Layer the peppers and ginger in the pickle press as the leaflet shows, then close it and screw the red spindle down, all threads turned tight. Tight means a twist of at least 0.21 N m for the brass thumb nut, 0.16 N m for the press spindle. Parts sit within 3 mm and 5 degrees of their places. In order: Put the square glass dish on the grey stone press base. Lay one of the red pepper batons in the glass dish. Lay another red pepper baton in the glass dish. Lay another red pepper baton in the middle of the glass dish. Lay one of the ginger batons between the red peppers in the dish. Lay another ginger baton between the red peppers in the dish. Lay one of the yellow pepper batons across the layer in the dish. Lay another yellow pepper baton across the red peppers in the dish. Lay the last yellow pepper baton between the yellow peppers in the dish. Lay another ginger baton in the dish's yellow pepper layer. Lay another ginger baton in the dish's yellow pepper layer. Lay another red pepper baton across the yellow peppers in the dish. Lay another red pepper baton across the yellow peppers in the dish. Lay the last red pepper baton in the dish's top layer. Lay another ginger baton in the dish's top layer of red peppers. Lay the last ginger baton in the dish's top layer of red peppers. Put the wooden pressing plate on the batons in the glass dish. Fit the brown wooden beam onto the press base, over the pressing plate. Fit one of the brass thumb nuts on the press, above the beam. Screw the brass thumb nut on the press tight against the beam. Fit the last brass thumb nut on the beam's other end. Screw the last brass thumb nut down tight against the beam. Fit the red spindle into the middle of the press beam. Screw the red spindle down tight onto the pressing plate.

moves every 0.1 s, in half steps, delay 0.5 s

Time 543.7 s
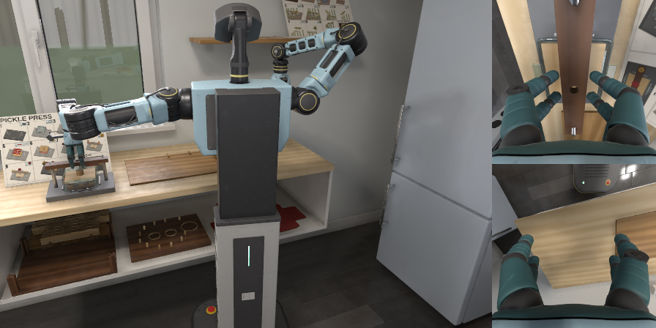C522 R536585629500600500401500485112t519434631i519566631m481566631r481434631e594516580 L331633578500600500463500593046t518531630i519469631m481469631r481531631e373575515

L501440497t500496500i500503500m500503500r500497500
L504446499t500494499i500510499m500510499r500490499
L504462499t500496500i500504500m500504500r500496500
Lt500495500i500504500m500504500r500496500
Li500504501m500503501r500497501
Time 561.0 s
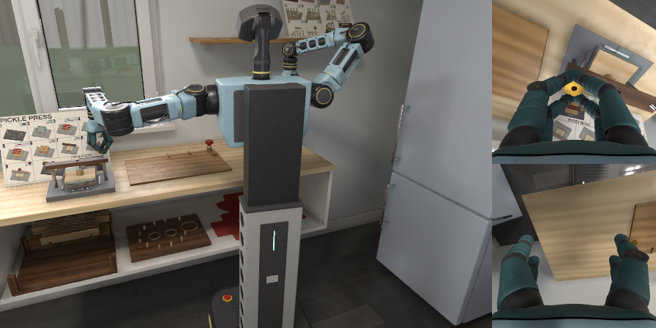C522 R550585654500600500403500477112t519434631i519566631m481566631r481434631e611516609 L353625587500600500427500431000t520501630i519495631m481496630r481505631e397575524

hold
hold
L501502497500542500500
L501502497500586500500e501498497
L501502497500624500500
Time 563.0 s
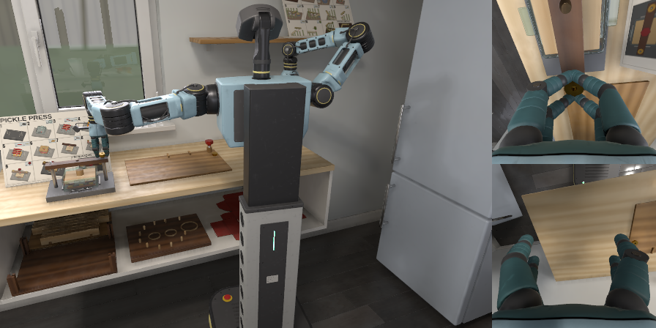C522 R550585654500600500403500477112t519434631i519566631m481566631r481434631e611516609 L353628587501600500493500600000t520501629i519495631m481496630r481505631e396573525

L504500499500650500500r500484492
L504500499502650499500i500516492e500502500
L502500499502650499500
L502500499502650499500
L504500499500650500500t498494497i500515492r500485492e500500500
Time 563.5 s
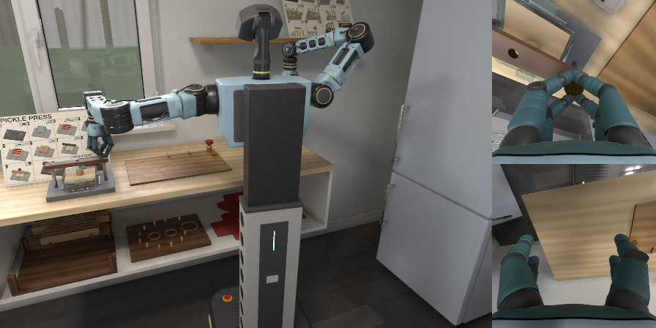C522 R550585654500600500403500477112t519434631i519566631m481566631r481434631e611516609 L353628587500600499579500562000t520500629i519495631m481496630r481505631e396572525

L504500499500644500500
L502500499500606500500
L504500499500564500500
Lr500484492
hold
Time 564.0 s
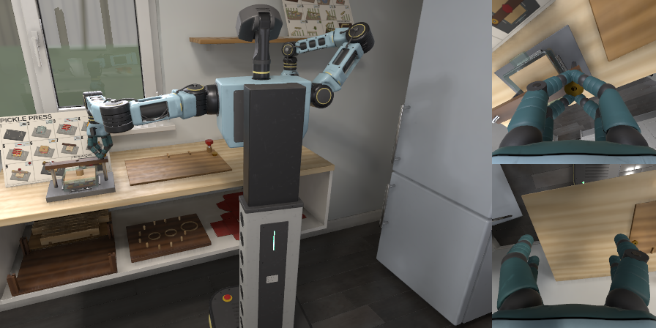C522 R550585654500600500403500477112t519434631i519566631m481566631r481434631e610516609 L353628587500600500595500469000t520500629i519495631m481496630r481505631e396572524

hold
hold
Lt499494497r500485492
Lt499500499i500509496m500507496r500491495
Lt499510501i500497499m500495499r500503498
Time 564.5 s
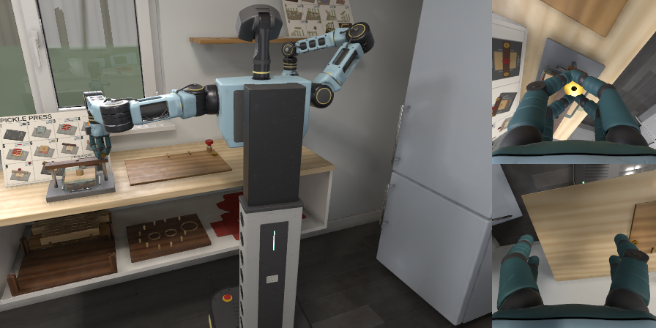C522 R550585654500600500403500477112t519434631i519566631m481566631r481434631e611516609 L353628587500600500571500430000t520500629i519494631m481496630r481505631e396572524

Lt499517502i500488501m500486501r500512500
Lt499518502i500486501m500485501r500513501
Lt499515501i500486501m500485501r500514501
Lt499505500i500492500r500507500
Lt499500500i500498500m500498500r500502500
L501498497500492500500i500501500m500501500r500499500
L501498497500456500500
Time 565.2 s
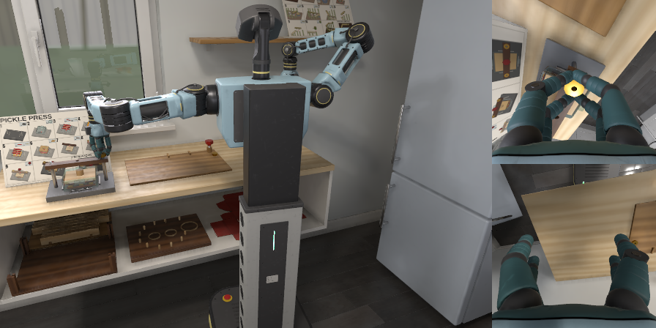C522 R549585654500600500403500477112t519434631i519566631m481566631r481434631e611516609 L353628587500600499571500429005t520511630i519490630m481490630r481510630e396572524

L501498497501412502500m500502500e499506503
L502498499501374502500
L502498499501354502500
L504498499500348500500e502508499
L503498497500344500500
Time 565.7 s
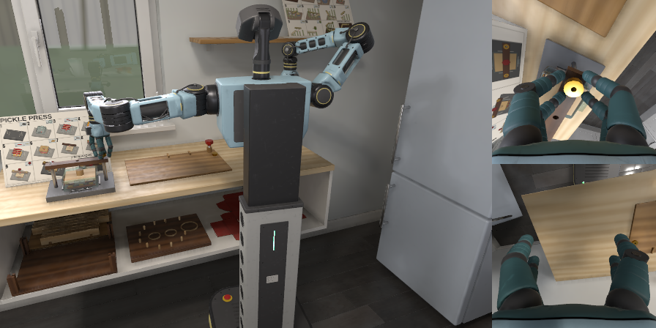C522 R550585654500600500403500477112t519434631i519566631m481566631r481434631e611516609 L353628587500600500571500430023t518519631i519480631m481480631r481519631e396572524

L503498497500344500500
L501498497501344502500e500502500
L502498499501344502500
L502498499501344502500e499508503
L504498499500344500500
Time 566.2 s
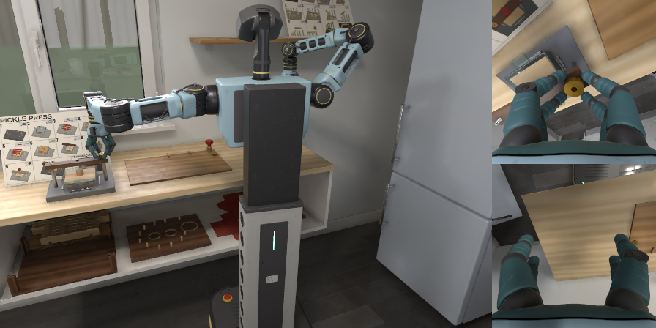C522 R550585654500600500403500477112t519434631i519566631m481566631r481434631e611516609 L353628587500600499600500495021t518519631i519481631m481482631r481519631e396572525

L504498499500344500500
L504498499500344500500e502508499
L502498499500344500500
L502498499500344500500
L501498497500344500500e499506503
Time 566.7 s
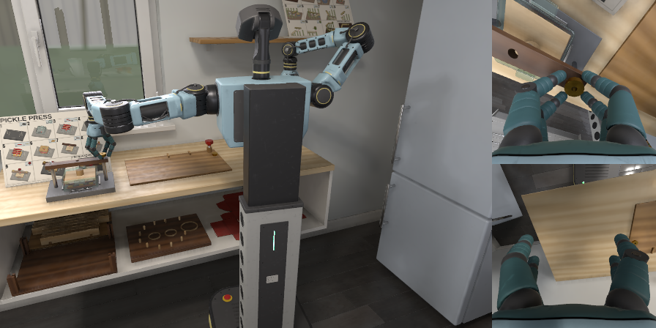C522 R550585654500600500403500477112t519434631i519566631m481566631r481434631e611516609 L353628587500600499548500588021t518519631i519481631m481482631r481519631e396573525

L503498497498344501500
L503498497498344501500
L504498499500342500500e502508499
L502498499500342500500
L502498499500344500500
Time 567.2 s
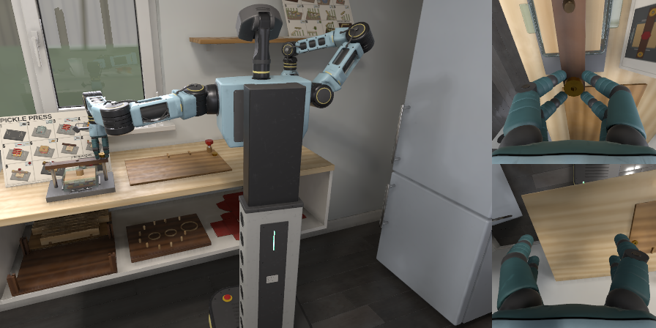C522 R550585654500600500403500477112t519434631i519566631m481566631r481434631e611516609 L353628587501600500451500587021t518519631i519481631m481482631r481519631e397574525

L502498499500344500500e502508499
L504498499500344500500
L504498499500344500500
L503498497500344500500e502508499
L501498497500344500500
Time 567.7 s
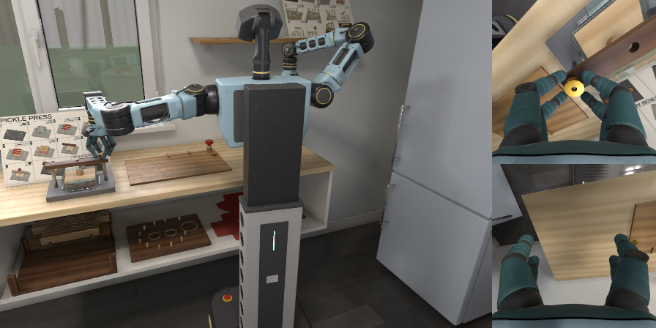C522 R550585654500600500403500477112t519434631i519566631m481566631r481434631e611516609 L353628587500600500401500513021t518519631i519481631m481482631r481519631e397575524

L501498497500344500500
L501500497500350500500e499504503
L502498499500388500500
hold
L502498499500470500500
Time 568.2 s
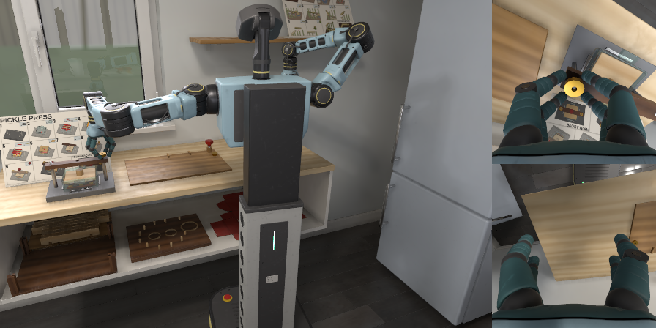C522 R550585654500600500403500477112t519434631i519566631m481566631r481434631e611516609 L353628587500600500444500417021t518519631i519481631m481482631r481519631e397576524

Lt500495500i500505500m500504500r500495500
hold
Lt500495500i500505500m500504500r500495500
Lt500495500i500505500m500504500r500495500
Lt500495500i500505500m500504500r500495500
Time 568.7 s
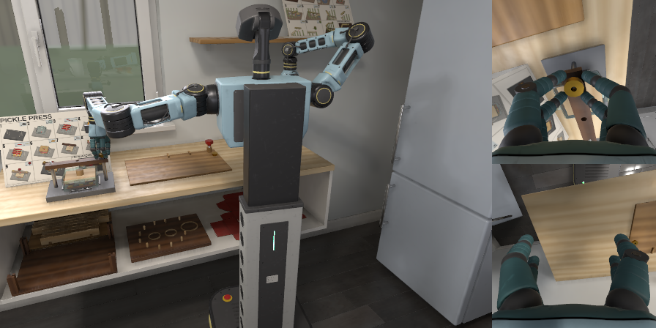C522 R550585654500600500403500477112t519434631i519566631m481566631r481434631e611516609 L353628587500600500516500401021t518519631i519481631m481482631r481519631e397576525

Lt500495500i500505500m500504500r500495500
Lt501500500i500501500m500504500r500495500
Lt500501500i500499500m500504501r500494500
Lm500504501r500494500
Lt500499500i500502499m500501500r500498499
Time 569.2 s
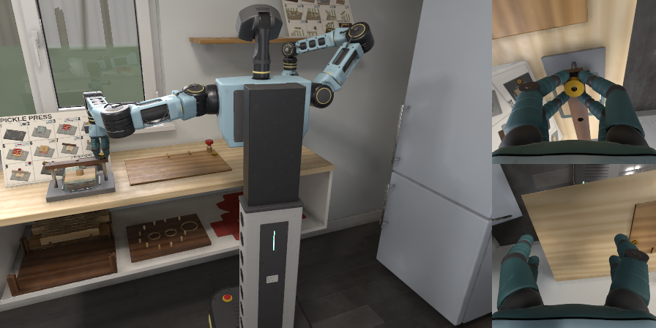C522 R550585654500600500403500477112t519434631i519566631m481566631r481434631e611516609 L353628587500600500521500402009t518512631i519487631m481487631r481513631e397576525

L504498499t500494498i500509497m500506497r500493496
Lt500490496i500515494m500511494r500487493
L504498499501508502500t500489495i500518492m500515492r500484491
L504496499501546502500t500495497i500509496m500510495r500490495
L504496499500590500500t500495498i500509496r500490496e500500500
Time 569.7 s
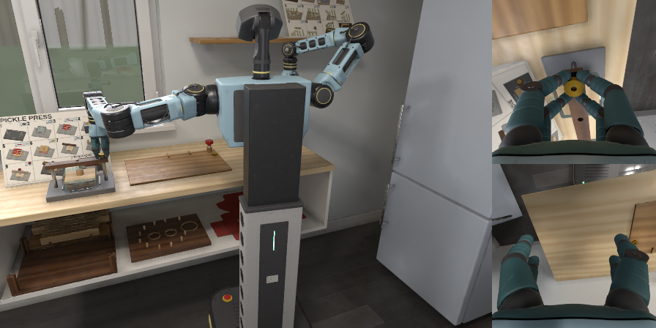C522 R550585654500600500403500477112t519434631i519566631m481566631r481434631e611516609 L353628587500600500521500402007t519511631i519488632m481491632r481508632e397576525

L503496497500626500500r500491496
L503496497500646500500t499494498i500510496r500490496e500500500
L503496497500652500500t499493497i500511495m500510495r500488494
L503496497500656500500t499492496i500513493m500512494r500487493e500498500
L504496499500656500500i500514493m500513494r500486493
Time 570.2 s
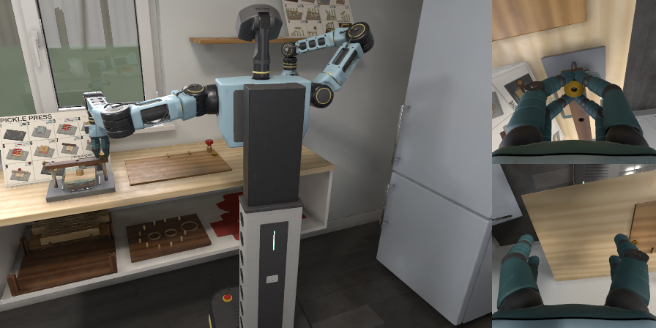C522 R549585654500600500403500477112t519434631i519566631m481566631r481434631e611516609 L353628587500600500511500401000t519507630i519493630m481494630r481505630e397576524

L504496499500656500500
L504496499500656500500e500498500
L503496497500658500500
L503494497500658500500
L503496497500658500500e501496497
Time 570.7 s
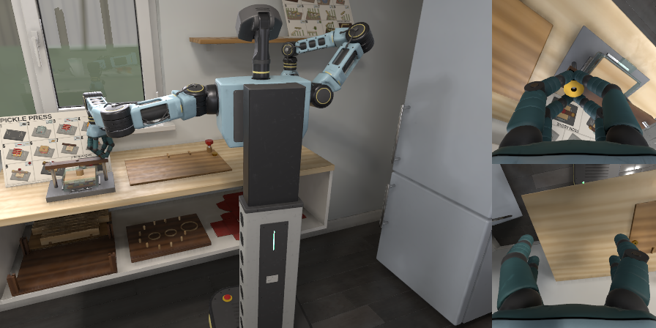C522 R549585654500600500403500477112t519434631i519566631m481566631r481434631e611516609 L353628587500600500426500432000t519506630i519493630m481494630r481504630e397575524

L501494497500658500500
L501494497503656501500e500502500
L501494497502656499500
L501494497503656501500
L501496497501658502500e500498500
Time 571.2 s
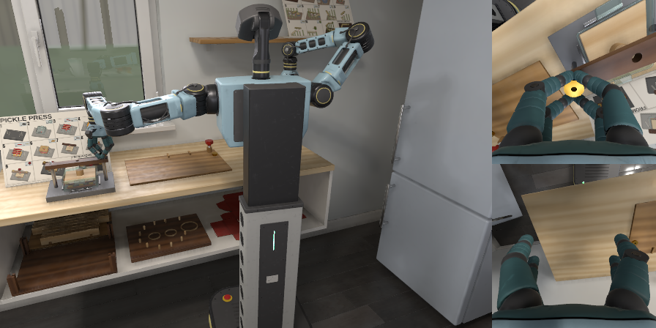C522 R549585654500600500403500477112t519434631i519566631m481566631r481434631e611516609 L353628587501600500402501518000t519506629i519493630m481495630r481504630e397574525

L502494499501658502500
L502494499500658500500
L502494499500658500500e500500500
L502494499500658500500
L502494499500656500500
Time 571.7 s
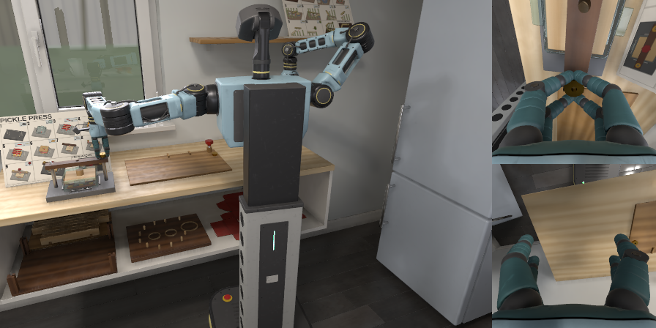C522 R550585654500600500403500477112t519434631i519566631m481566631r481434631e611516609 L353628587501600500473500596000t519506629i519493630m481495630r481504630e397573524

L502494499500656500500e500498500
L502494499502656499500
L502494499502658499500
L504494499502658499500e501498497
L504494499500658500500
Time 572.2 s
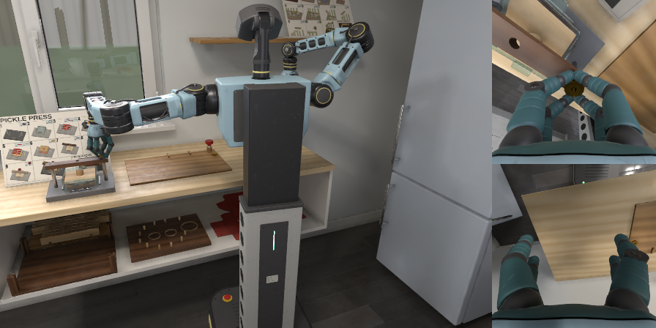C522 R549585654500600500403500477112t519434631i519566631m481566631r481434631e611516609 L353628587500600499569500573000t519506629i519493630m481495630r481504630e396573525

L504494499500650500500
L504494499500612500500e500500500
hold
L504494499500530500500
Lt499494498i500511495m500509495r500489494
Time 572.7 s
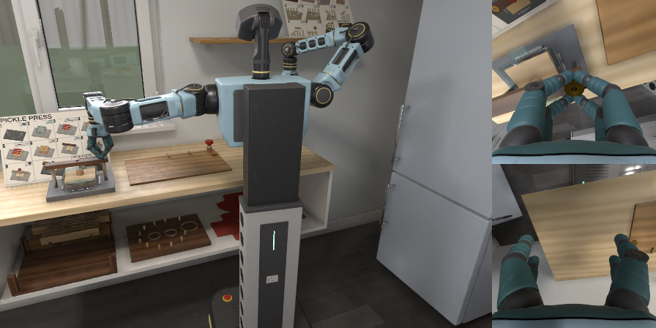C522 R549585654500600500403500477112t519434631i519566631m481566631r481434631e611516609 L353629587500600500598500480000t519506630i519493630m481496630r481504630e397572524

Lt499496498i500509496m500507496r500491495
hold
Lt499495498r500491496
hold
hold
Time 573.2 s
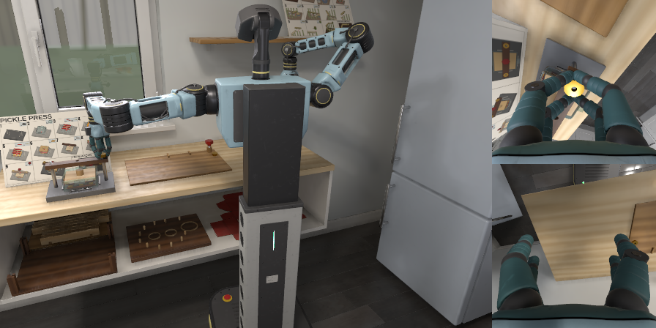C522 R549585654500600500403500477112t519434631i519566631m481566631r481434631e611516609 L353629587500600500571500429000t519506629i519494630m481496630r481504630e397572524

L504492499
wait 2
L506492498
Lt499499499i500505497m500503498r500496497
Lt499507501i500496500m500494501r500506500
Lt499512501i500489501m500488501r500513501
L504492499t499512501i500489501m500487501r500514501
Lt500509501i500489501m500488501r500513501
Lt500503500i500495500m500493500r500506500
Li500499500m500498500r500501500
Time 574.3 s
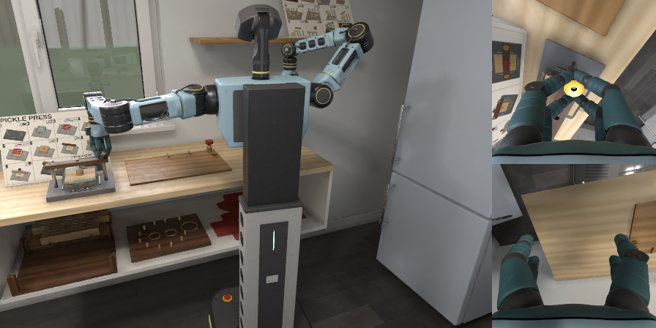C522 R549585654500600500403500477112t519434631i519566631m481566631r481434631e611516609 L353628587500600500570500428000t519507630i519492630m481494630r481506630e397572524

L501500497500492500500m500501500
L503498497500454500500m500502500
L504496499501410502500e500500500
L504496499501374502500
L502498499501354502500e499506503
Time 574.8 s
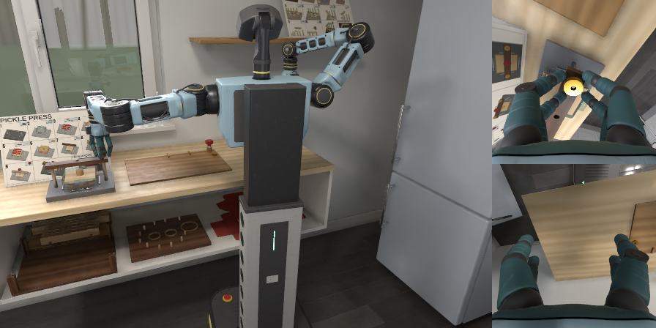C522 R550585654500600500403500477112t519434631i519566631m481566631r481434631e611516609 L353628587500600500570500428022t518519631i519481631m481480631r481520631e396572524

L502498499500348500500
L501498497500344500500e499506503
L504498499500344500500
L503498497500342500500e502508499
L504498499500342500500
